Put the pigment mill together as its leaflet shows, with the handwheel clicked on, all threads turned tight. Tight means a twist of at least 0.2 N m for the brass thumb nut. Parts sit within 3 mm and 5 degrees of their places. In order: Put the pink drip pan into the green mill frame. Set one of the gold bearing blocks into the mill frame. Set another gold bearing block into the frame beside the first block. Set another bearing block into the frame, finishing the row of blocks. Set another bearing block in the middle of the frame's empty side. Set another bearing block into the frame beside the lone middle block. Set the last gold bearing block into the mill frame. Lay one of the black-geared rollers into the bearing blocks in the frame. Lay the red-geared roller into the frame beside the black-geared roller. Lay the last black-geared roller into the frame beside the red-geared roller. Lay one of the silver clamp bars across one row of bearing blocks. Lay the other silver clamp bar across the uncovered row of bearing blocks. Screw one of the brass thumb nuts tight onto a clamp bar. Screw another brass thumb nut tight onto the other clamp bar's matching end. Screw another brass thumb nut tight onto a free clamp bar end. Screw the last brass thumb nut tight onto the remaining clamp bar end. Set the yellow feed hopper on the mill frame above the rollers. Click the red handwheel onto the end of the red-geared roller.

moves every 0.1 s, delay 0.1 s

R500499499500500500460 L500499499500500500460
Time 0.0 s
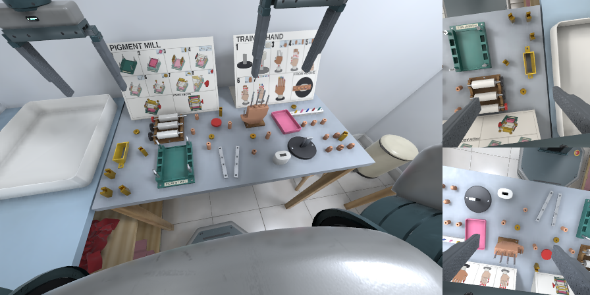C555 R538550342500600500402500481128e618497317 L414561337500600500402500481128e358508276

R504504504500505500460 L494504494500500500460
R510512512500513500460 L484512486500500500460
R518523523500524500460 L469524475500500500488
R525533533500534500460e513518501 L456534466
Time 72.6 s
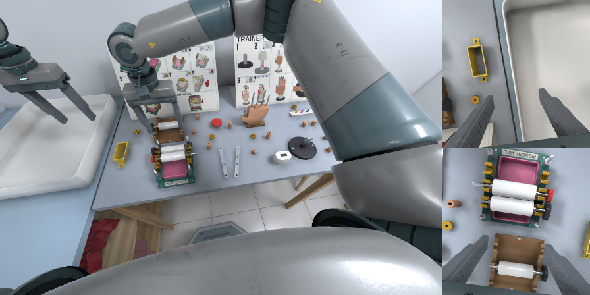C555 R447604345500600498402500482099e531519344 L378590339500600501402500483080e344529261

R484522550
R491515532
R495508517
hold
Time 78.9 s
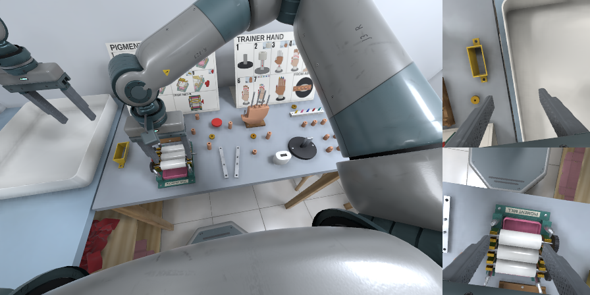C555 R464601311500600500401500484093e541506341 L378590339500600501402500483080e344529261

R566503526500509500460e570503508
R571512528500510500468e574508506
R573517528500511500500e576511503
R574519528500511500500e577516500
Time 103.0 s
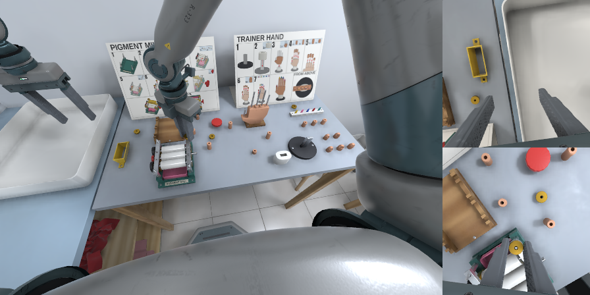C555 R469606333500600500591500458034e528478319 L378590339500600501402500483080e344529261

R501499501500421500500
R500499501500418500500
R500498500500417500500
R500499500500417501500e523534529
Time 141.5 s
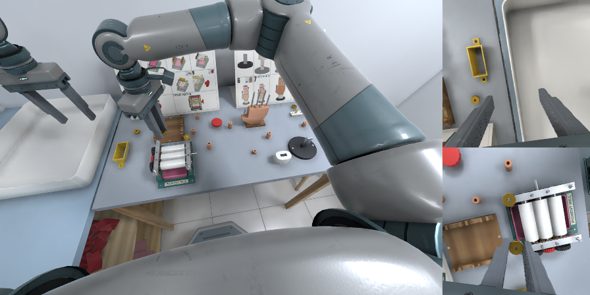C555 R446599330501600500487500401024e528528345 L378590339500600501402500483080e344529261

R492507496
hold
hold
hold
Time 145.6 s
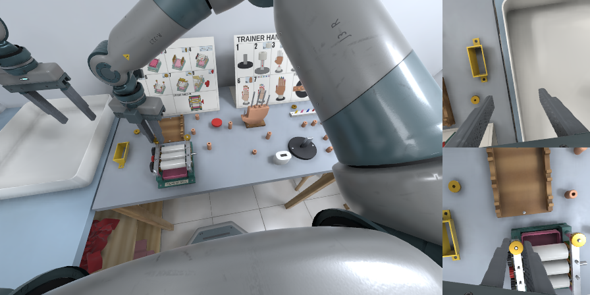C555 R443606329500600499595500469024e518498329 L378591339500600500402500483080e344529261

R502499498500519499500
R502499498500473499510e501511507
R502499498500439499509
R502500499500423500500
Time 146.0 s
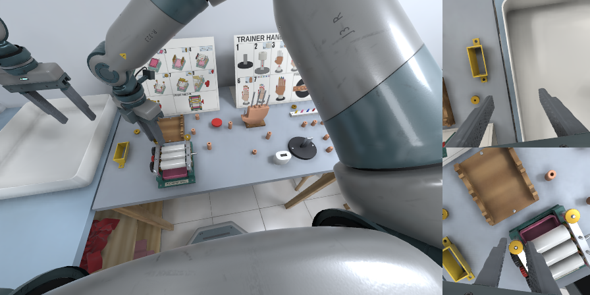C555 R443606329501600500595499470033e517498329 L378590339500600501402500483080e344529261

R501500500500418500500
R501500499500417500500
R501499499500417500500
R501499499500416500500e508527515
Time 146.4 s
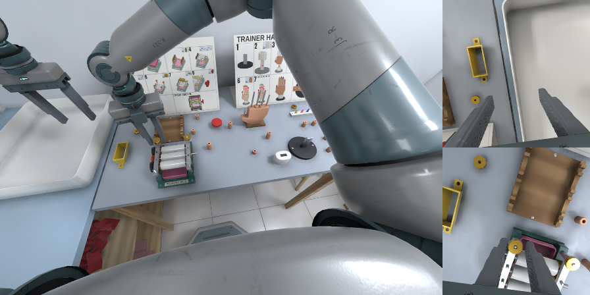C555 R443606328501600500584499554033e521506335 L378590339500600501402500483080e344529261

R501499500500416501500
R501499500500416501500
R501499499500418500500
R501499499500419500500
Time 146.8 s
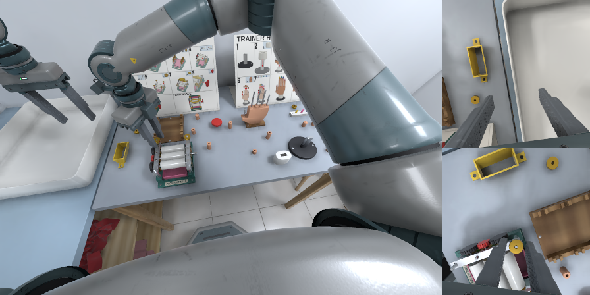C555 R443606329500600500510500600033e524514340 L378590339500600501402500483080e344529261

R501499499500420500500e503520508
R501499500500420500500
R501499499500420500500
R501500499500420500500
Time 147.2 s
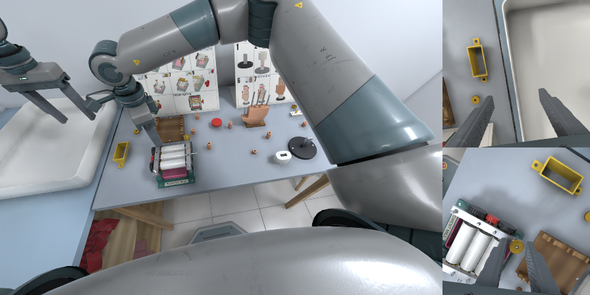C555 R443606329500600500431500573033e525520342 L378590339500600501402500483080e344529261

R500499499500420500500
R501499499500420500500
R501499499500420500500e501516504
R501499499500420500500
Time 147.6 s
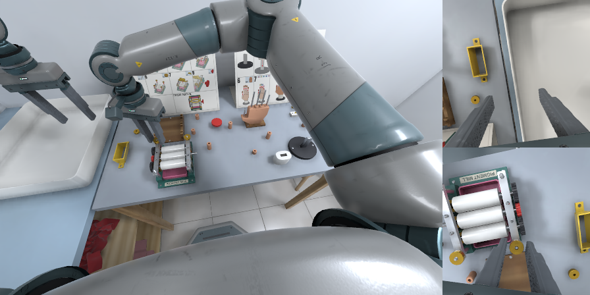C555 R443606329500600500400500496033e526526344 L378590339500600501402500483080e344529261

R501499499500420500500
R501499499500420500500
R501499499500420500500
R502500499500421500500
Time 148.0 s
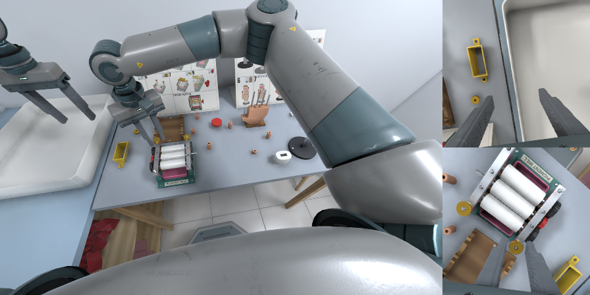C555 R443606329500600499438499422033e526530345 L378590339500600501402500483080e344529261

R501499499500435501500
R501499500501458501500e499513502
hold
hold
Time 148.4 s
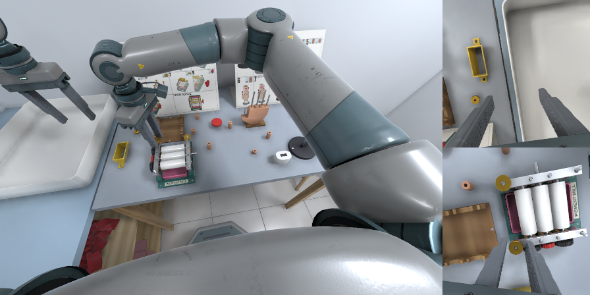C555 R443606328500600499489499401033e526534346 L378590339500600501402500483080e344529261

hold
hold
R502499499500504500467
R502499499500524499500
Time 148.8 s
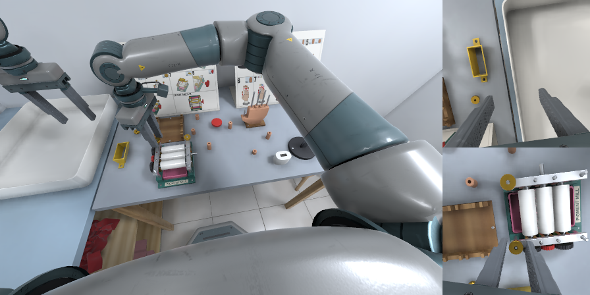C555 R443606329500600500491500400025e526535346 L378590339500600501402500483080e344529261

R502499499500547499500
R502499499500566499500
R502499499500575500500
R502499499500578500500e500489498
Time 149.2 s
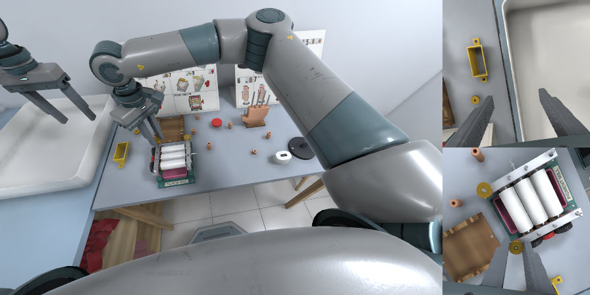C555 R443606329500600500438500421024e526533345 L378590339500600501402500483080e344529261

R502499499500579500500
R502499499500580500500
R502499499500580500500
R502499499500580500500e499488497
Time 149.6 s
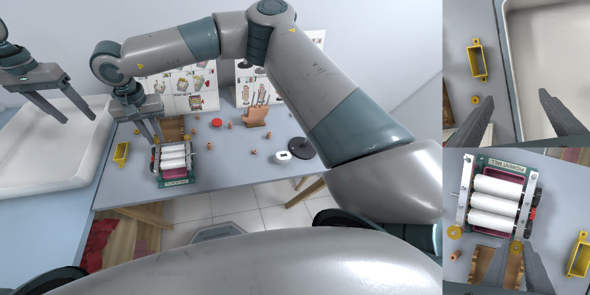C555 R443606329500600500400500495024e526529345 L378590339500600501402500483080e344529261

R502499499500580500500
R502499499500580500500
R502499499500580500500e497484495
R502499499500580500500
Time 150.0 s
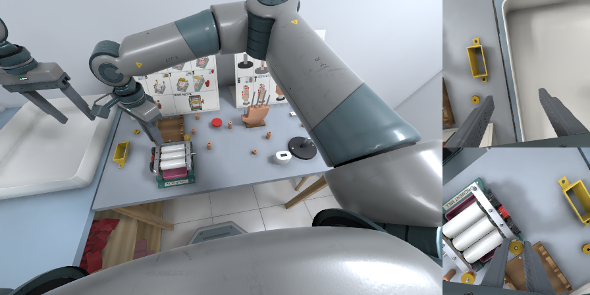C555 R443606329500600500430500572024e525525344 L378590339500600501402500483080e344529261

R502500499500580500500
R502500499500580500500
R503500499500580500500e495482493
R503500499500580500500
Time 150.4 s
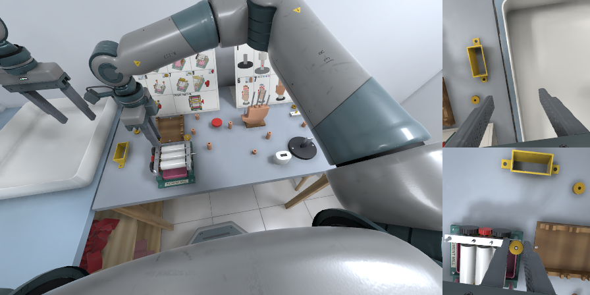C555 R442606329500600500508500600024e525519342 L378590339500600501402500483080e344529261

R503500499500580500500
R503500499500580500500
R503500499500581500500e491478488
R503500499500583500500
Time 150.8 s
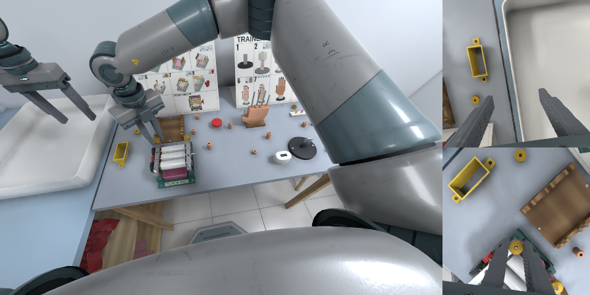C555 R443606329499600500581500559024e523512339 L378591339500600501402500483080e344529261

R503500499500584499500
R503500499500584499500
R502500498499584499500
R502500499500572500500
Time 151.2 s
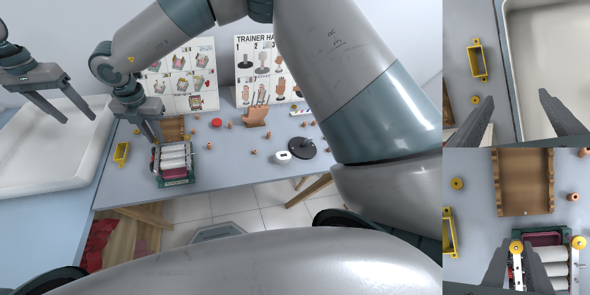C555 R443606329500600500596500474024e521504334 L378590339500600501402500483080e344529261

R502500499500529500500
R502500499500481499510
R502500499500444499509
R502499499500426500500
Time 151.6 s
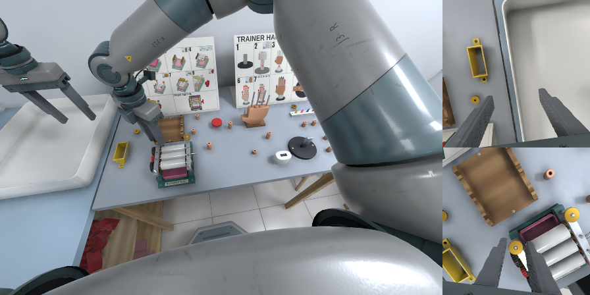C555 R443606329501600500594499466033e520504334 L378590339500600501402500483080e344529261

R501499499500419500500e507526515
R501499499500417500500
R501499499500417500500
R501499499500419500500
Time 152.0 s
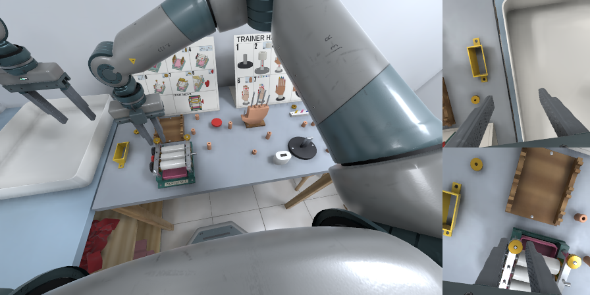C555 R443606329501600500580499560033e523512339 L378590339500600501402500483080e344529261

R501499499500420501500
R501499499500420501500
R501499499500420501500e503521508
R501499500500420500500
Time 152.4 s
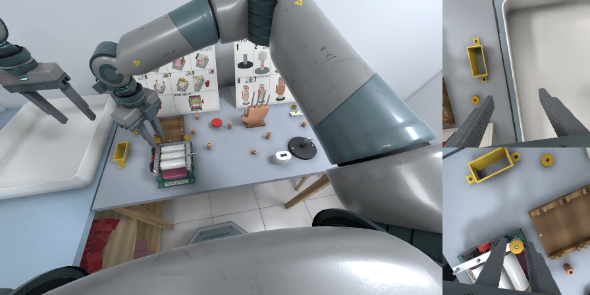C555 R443606328500600500518500598033e525519342 L378590339500600501402500483080e344529261

R501499499500420500500
R501499499500420500500
R501500499500420500500
R501499499500420500500
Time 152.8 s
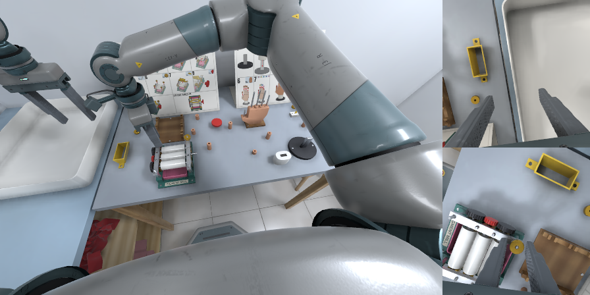C555 R443606328500600500438500578033e525525344 L378591339500600501402500483080e344529261

R501499500500420500500e500515503
R501499499500420500500
R501499499500420500500
R501499499500420500500
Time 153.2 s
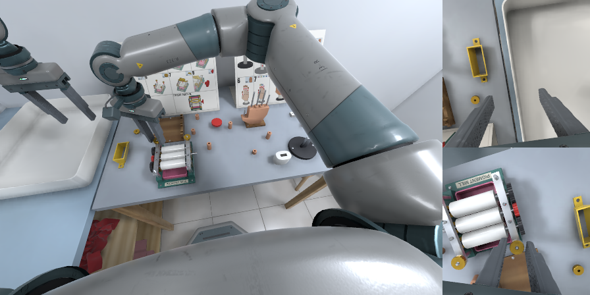C555 R443606329500600499400500504033e526529345 L378590339500600501402500483080e344529261

R501499499500420500500
R501500499500421500500
R501499500500420501500e500512502
R502499499500420500500
